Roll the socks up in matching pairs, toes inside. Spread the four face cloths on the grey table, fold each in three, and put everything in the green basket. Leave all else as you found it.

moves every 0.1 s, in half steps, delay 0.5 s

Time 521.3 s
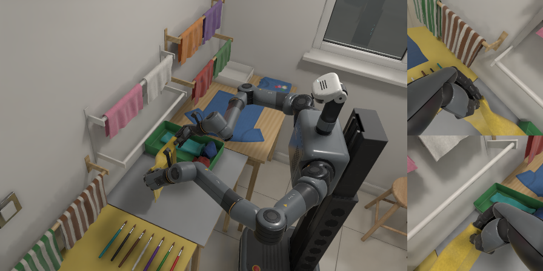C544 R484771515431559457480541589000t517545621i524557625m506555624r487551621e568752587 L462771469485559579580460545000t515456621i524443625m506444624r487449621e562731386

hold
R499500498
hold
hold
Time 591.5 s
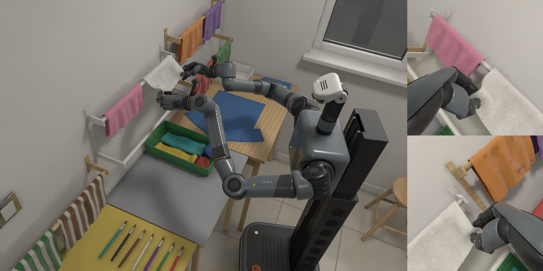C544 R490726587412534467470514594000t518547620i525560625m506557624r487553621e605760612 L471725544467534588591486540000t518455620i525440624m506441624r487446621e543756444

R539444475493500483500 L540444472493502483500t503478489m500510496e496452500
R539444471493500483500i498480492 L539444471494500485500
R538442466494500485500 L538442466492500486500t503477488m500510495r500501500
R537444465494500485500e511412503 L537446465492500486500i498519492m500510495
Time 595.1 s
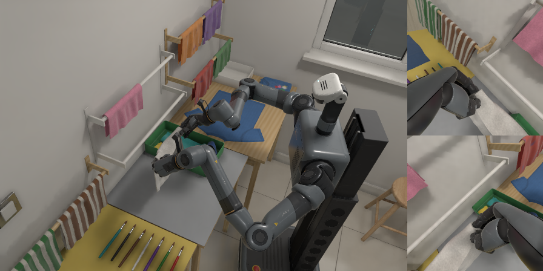C544 R488761516432559458480541589000t518547620i525559625m506557624r487552621e568748588 L469762474487560579580459544000t518455620i525441625m506442625r487447621e559765396

L503498501501498502500
hold
R500500500
hold
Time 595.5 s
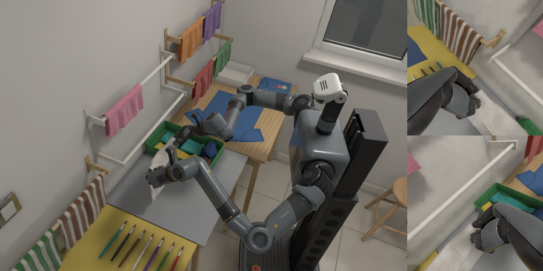C544 R483771514431559458480540589000t518547620i525559625m506557624r487552621e567753585 L464772471486559580580459544000t518455620i525441625m506442625r487447621e561769396

hold
hold
hold
R500500500
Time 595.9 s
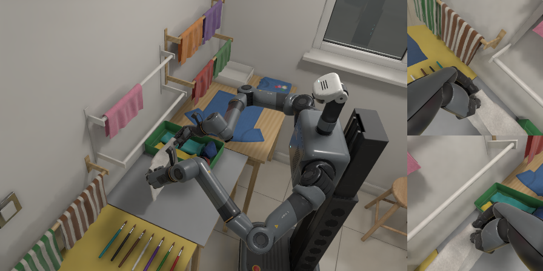C544 R483771514431559458480540589000t518547620i525559625m506557624r487552621e567753585 L464772471485559580580459545000t518455620i525441625m506442625r487447621e561769396

hold
hold
hold
hold
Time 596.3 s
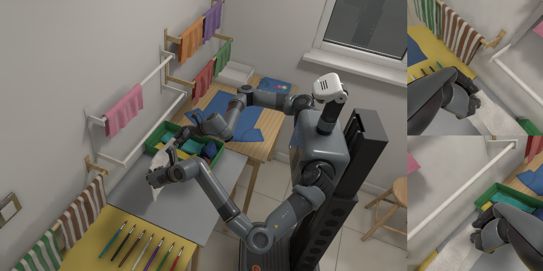C544 R483771514431559458480540589000t518547620i525559625m506557624r487552621e567753585 L464772471485559580580459545000t518455620i525441625m506442625r487447621e561769396

hold
hold
hold
hold
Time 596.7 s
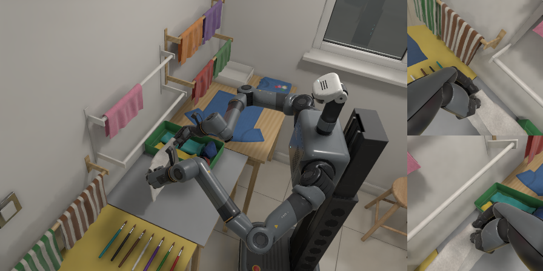C544 R483771514431559458480540589000t518547620i525559625m506557624r487552621e567753585 L464772471485559580580459545000t518455620i525441625m506442625r487447621e561769396

hold
hold
hold
hold
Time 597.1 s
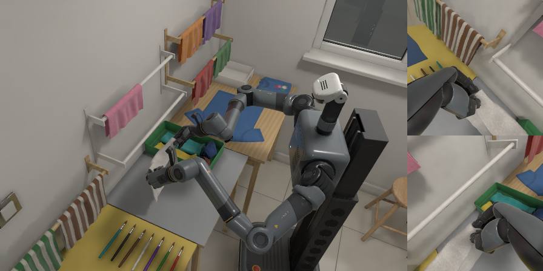C544 R483771514431559458480540589000t518547620i525559625m506557624r487552621e567753585 L464772471485559580580459545000t518455620i525441625m506442625r487447621e561769396

hold
hold
hold
hold
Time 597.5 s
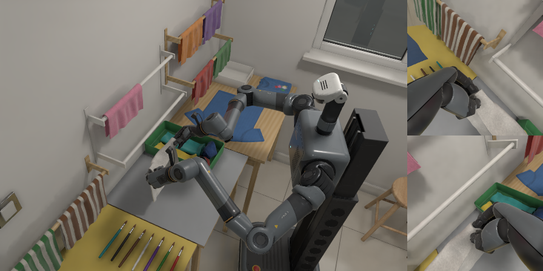C544 R483771514431559458480540589000t518547620i525559625m506557624r487552621e567753585 L464772471485559580580459545000t518455620i525441625m506442625r487447621e561769396

hold
hold
hold
hold
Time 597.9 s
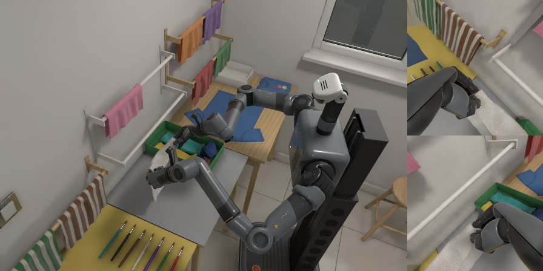C544 R483771514431559458480540589000t518547620i525559625m506557624r487552621e567753585 L464772471485559580580459545000t518455620i525441625m506442625r487447621e561769396

hold
R487534510e508542493 L486534508
R473568518e517580486 L472568516
R474578520e522584483 L473576518
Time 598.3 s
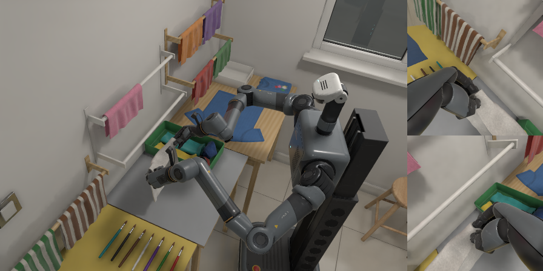C544 R483771514431559458480540589000t518547620i525559625m506557624r487552621e567753585 L464772471485559580580459545000t518455620i525441625m506442625r487447621e561769396

R483570514500500500500e525572483 L482566513500500500500
R495556507e523560484 L494554506
R505542501500500500500e521550485 L503540501500500500500
R518530494498500497500e520544484 L517532493498500497500
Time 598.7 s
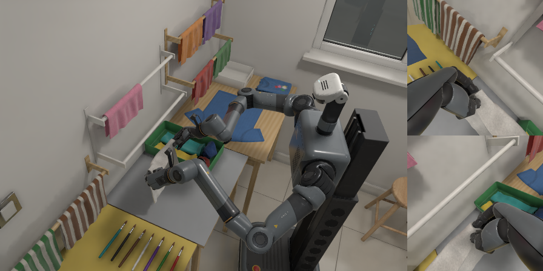C544 R479780516431559458480541589000t518547620i525559625m506557624r487552621e569762583 L461781474486559580580459544000t518455620i525441625m506442625r487447621e561771398

R529524486496500493500e520544479 L529524486496500493500
R544518479497500490500e523550473 L544518479496500489500
R553518476496500489500e528554468 L553516476496500489500
R553520476494500490500e525542476 L553520476494500490500
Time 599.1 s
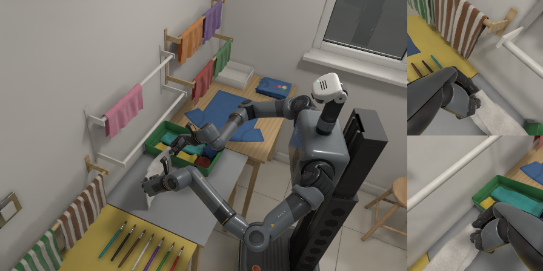C544 R479792518432559457480541589000t518547620i525559625m506557624r487552621e574775580 L460792475486559580580459544000t518455620i525441625m506442625r487447621e562775401

R547526477494500490500 L548526479494500490500
R542530480496500489500 L543530482496500489500
R542534480496500489500 L540532481496500489500
R544536479496500489500 L543536482495502487500
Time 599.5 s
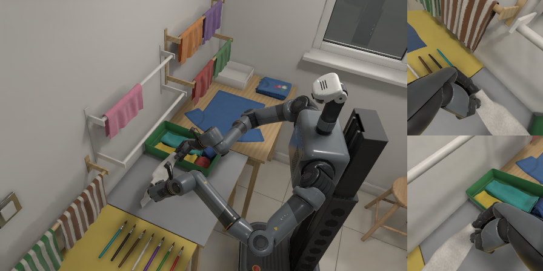C544 R489796513436563455483546587000t518547620i525559625m506557624r487552621e579786574 L470797470490563577576455546000t518455620i525441625m506442625r487447621e567777395

R545536478496500489500 L546538480495502487500
R546540480495500487500e521518497 L548540479495500487500
R548542479494500485500e530526487 L547542477495500487500
R548544479494500485500e539536475 L548544479495502487500
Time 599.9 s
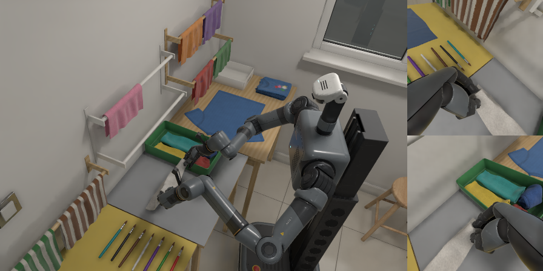C544 R499803509442566453487550586000t518547620i525559625m506557624r487552621e584792572 L479804466496566575572450548000t518455620i525441625m506442625r487447621e573778390

R549546476495500487500e538532478 L548546479492502486500
R547546477495500487500 L546546480492500486500
R545542481495500487500e534526483 L542542480494500485500
R540538481495500487500e540528472 L540538481495500487500
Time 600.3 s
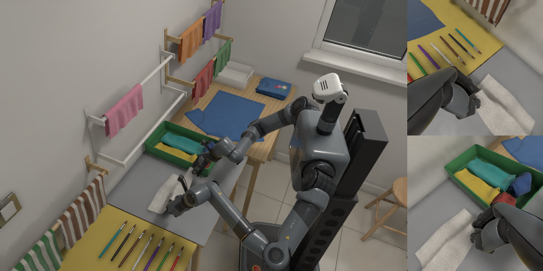C544 R508811505447569450492554584000t518547620i525559625m506557624r487552621e590797570 L489812461501569573568446550000t518455620i525441625m506442625r487447621e579778386

R537534483495500487500e535522477 L538534482496500489500
R535532484496500489500e526514489 L537532483495502487500
R533530485494500490500 L531530486493502488500
R530526487494500490500 L526526489494500490500
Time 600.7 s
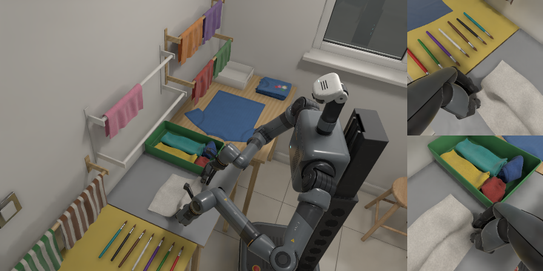C544 R518821500454572447497558581000t518547620i525559625m506557624r487552621e598804565 L499822457509572569562442552000t517455620i525441625m506442625r487447621e584779382

R524520489496500489500 L525520490496500489500
R520516491497500490500 L522516490497500490500
R517512493497500495500 L518514492497500495500
R515508494498498497500 L513510495498500497500
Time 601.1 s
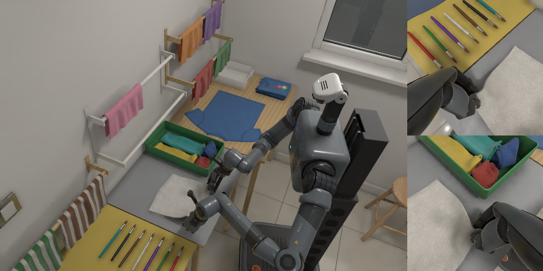C544 R526829496461573444503561579000t518547620i525559625m506557624r487552621e604807562 L508830453516573566557438555000t517455620i525441625m506442625r487447621e588779380

R511506496500498496500 L510506497498500497500
R506504499498500497500 L505502497
L502500499
R500500500500500500500
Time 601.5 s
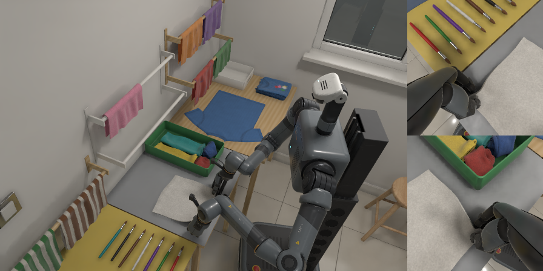C544 R531833494465574442507563577000t518547620i525559625m506557624r487552621e607809561 L512834451520574564553437557000t517455620i525441624m506442625r487447621e590778379

hold
R500498500502500499500
R499498503510496494500t502514494i499484494m500494498r500502500 L496500498490502503500t503484493i499515495m500507497r500499500
R498500508519492489500t500498501i499494498m500499500r499506500 L495500496479504508500t501500500i500505498m500501499r500495500
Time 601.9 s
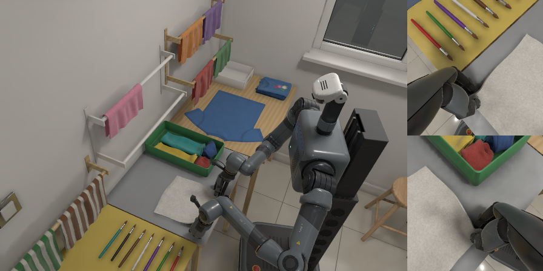C544 R533834493467574441508564576000t518547620i525559625m506557624r487552621e608809560 L514834450522574563552436557000t517455620i525441624m506442625r487447621e590778379

R499500510522492487500t499487504i500500499m500503501r499508500 L493500495474506508500t500510503i500499500m500498500r499492500
R499498510524490489500t499486504e456482500 L494500494474506508500t500512503m500497500
R498498508522490490500t499482503i500504499m500507500r499507500e424456532 L494500494476504507500t500515503i500495500m500494500r499493500
R498498508524492489500t500492501i500502500m500503500r500502500e401430553 L494498497476504507500t500508501i500497500m500497500r500497500
R496500514522492487500t500493500i501507501m500507500r499506500e405422543 L494500497476506507500t500507500i501494500m500494500r499494500
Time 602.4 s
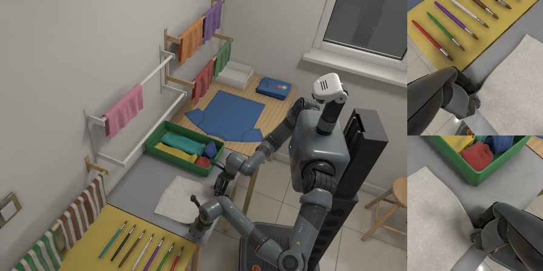C544 R533833494471578445508560580000t518547620i525560625m506557624r487553621e605808559 L513834450521578559553440560000t517456621i525441625m506442625r487447621e588778379

R496498514520490486500t500499500i500502501m500502500r500502500e421426527 L493500495476506507500t500501500i500498500m500498500r500498500
R497496511520490486500t500494499i501507500m500507500r499507500e432430514 L494498494476504507500t500506500i501493500m500493500r499493500
R497496511520492486500t500499500i500502500m500501500r500502500e441436502 L494498494478504506500t500502500i500498500m500498500r500498500
R496496509518490487500t500494500i501507500m500506500r499507500e449442492 L495498496478506506500t500507500i501493500m500493500r499493500
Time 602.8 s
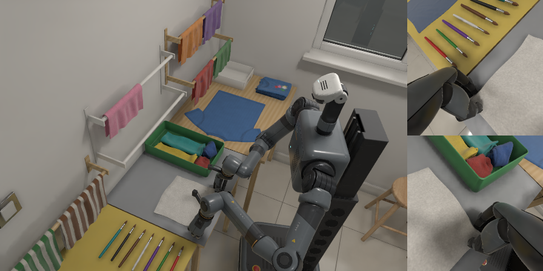C544 R533834496481589458506544590013t517531624i525561624m506562624r486562621e589799564 L512835448518589543559456568014t517468624i525438624m506438625r486438621e584778382

R496494505517488490500t500494500i501506500m500505500r499506500e455444487 L497496499479508508500m500495500r499494500
R500488500515484494500t500495500e463450489 L501490502485516506500t500505500m500495500
R504478495511478498500m500503500e474460494 L503480501492524507500i500498500r500498500
R506470494510474501500e477458500 L505470501495528507500
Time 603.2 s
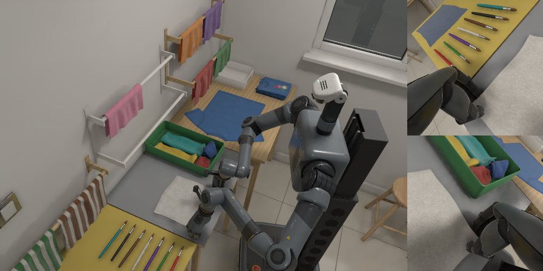C544 R533834499494596474503526596025t517526624i525567624m506568625r486567621e574784567 L510835446514596523564473572025t517474624i525432624m506432625r486432621e580777384

R506464494510472501500e476454498 L508462502495530507500
R504468495510472501500e480460498 L506466503495530507500
R503476494509472499500e484466493 L506476506495532507500
R501486490509470499500e482460489 L508486509493534508500
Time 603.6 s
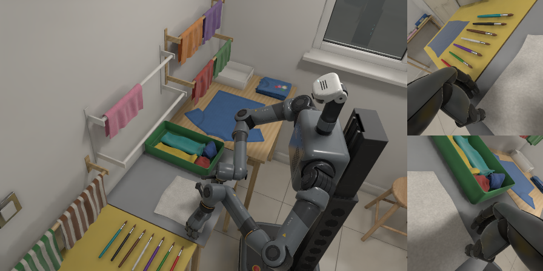C544 R533832500500599484494516599035t517521624i526573625m506572625r485573621e566773566 L510833445512599511571484568035t517479624i526428624m506427625r485427621e578776384

R499494491511468498500e480452489 L509494511492536507500
R498496492512468497500e483464487 L509500511491536508500
R498498492512470497500i500499500e489480485 L506500510491536508500
R495498491512470497500e491482489 L506500510491536508500
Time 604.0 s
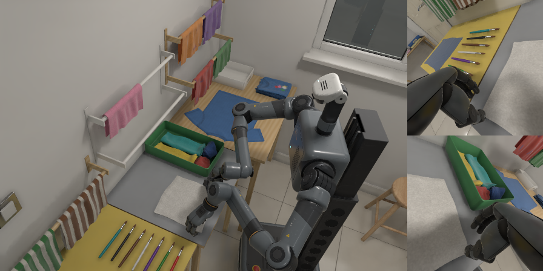C544 R534825499501599489470511595036t516521624i526573625m506573625r485573621e562764567 L510826445509599507587489548036t517479624i526427625m506427625r485427621e581769379

R496500493511470496500e492482491 L506500510492534509500
R498500492510470497500 L508500509493534508500
R496500493508470498500 L508500509493534508500
R496500493506470499500 L505500509496534509500
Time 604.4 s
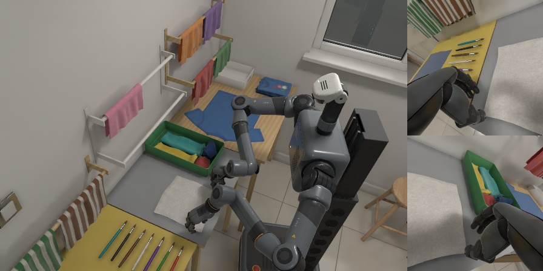C544 R535824498500600490450509586036t516521624i526573625m506573625r485573621e560757569 L511825446508599506596490527036t517479624i526427625m506427625r485427621e584764374

R496498493504472500500m500499500r500499500 L505500509499534505500t500499500m500501500
R499498494503470501500 L504500507499534505500e506472490
R499500494503468501500 L504500507500534504500e503474494
R498500492503468501500 L504500507499534503500
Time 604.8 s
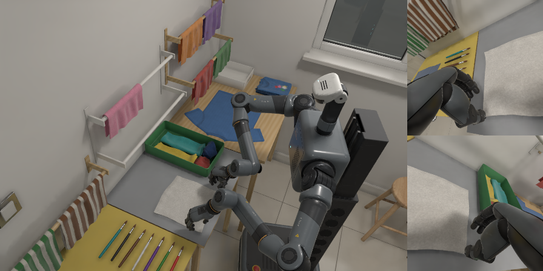C544 R534824497501600495431504572035t516521624i526572624m506573625r485573621e560753569 L512825447506600503600494501036t517479624i526427625m506427625r485427621e586759372

R498500492501470502500t500501500 L504500507501534502500i500501500r500501500
R498498492501470502500 L505500509501534502500
R498498492500470500500e502480511 L503498510501532502500
R498500497500482500500 L501498506501518502500
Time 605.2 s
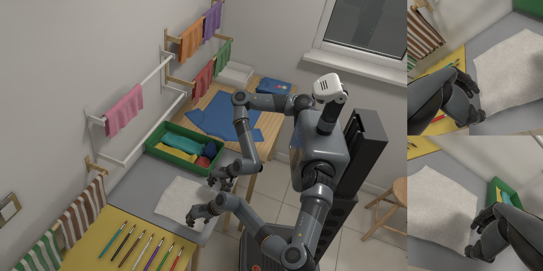C544 R533823496501600498416502554035t516521624i526572624m506572625r485573621e559749571 L513825449502600500597498475035t517479624i526427625m506428625r485427621e587755370

hold
L502500499
L502500499500500500500
R502504499t500499500 L502504499t500501500i500499500r500499500
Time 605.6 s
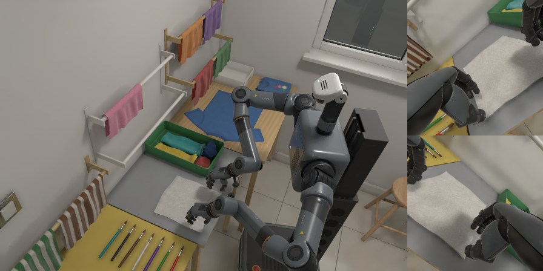C544 R533823494500600500405500532034t517521624i526572624m506572625r485572621e560746573 L514825451501600500587499451034t517479624i526428624m506428625r485428621e587751370

R504522500499500503500 L504522495502500503500
R507540500500498504500i500501500m500501500r500501500 L507538489503500505500m500499500
R507542500501500506500 L507540489503500505500i500499500
R505538501501500506500 L505536493504500507500
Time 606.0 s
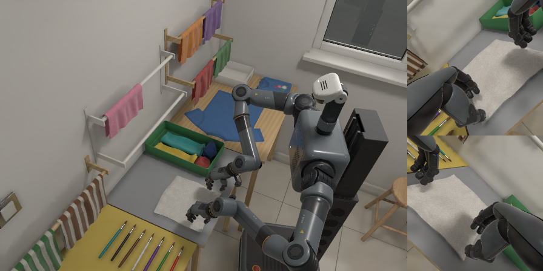C544 R533823494500600500404500527034t517521624i526572624m506572625r485572621e560745573 L514825451500600500584500446034t517479624i526428624m506428625r485428621e587750370

R503530501e498512489 L503530498
R501524502 L502524499
R500518500 L500518500
R500512500t500502500i500498500m500498500r500498500 L500512500t500498500i500502500m500502500r500502500
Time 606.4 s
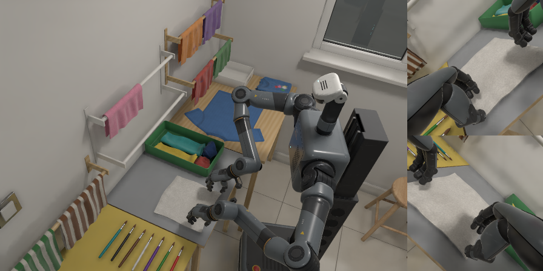C544 R534829494498600500404498527035t516521624i526573624m506573625r485573621e560750572 L515830450498600501584503446035t517479624i526427625m506427625r485427621e590754369

R498506501t501505499m500499500r501494500 L500506500t500496500m500501500r500505500
R498502501501500502500t501512498i500495499m500497499 L500504500501500502500t501489498i500505499m500503499
R498502501t502521495i499490498m500494499 L498504501t502480495i499510498m500505498r500504500
R497502502t503528491i499484496m500491498r500498500 L497504502503500501500t502478494i499511497m500507498r500503500
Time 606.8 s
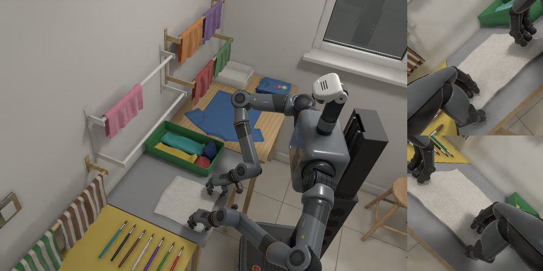C544 R534835494496600500404496527036t516521624i526573625m506573625r485573621e560753570 L516836449495600503584505446036t517479624i526427625m506427625r485427621e592758370

R495502503501500502500t503525490i499484496m500491498r500497500 L495502503t502476491i499514496m500508498r500503500
R495500503t502517493i499488497m500492498r500496500 L495500503501500502500t502481492i499513496m500508498r500503500
R494500501t501511495m500493498r500495500 L495500503t502486494i499511497m500507499r500504500
R494500501501500502500t501511496i499488497m500494499r500496500 L495500503501500502500t501491497i499509498m500506499r500504500
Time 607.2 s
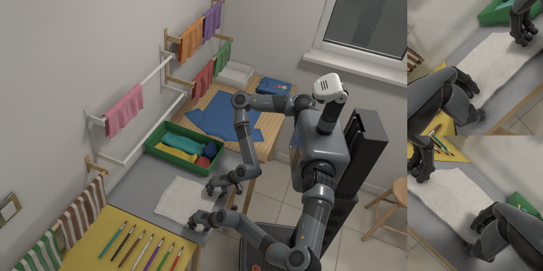C544 R534836494495600501404495527026t517528623i526570624m506571624r486568621e560753570 L516837449495600503584506446028t517474623i526430624m506429624r485431621e592759370

R494502501i499488496m500494499r500496500 L495500503502500503500t501490496i499509497m500507499r500504500
R495502503t501513495i499487496r500496500 L495502503t501489495i499509497m500507498r500504500
R495502503t501512495m500494499r500496500 L497502502t501489495i499509497m500508498r500504500
Rt501514494i499487495m500494498 L497502502i499510497
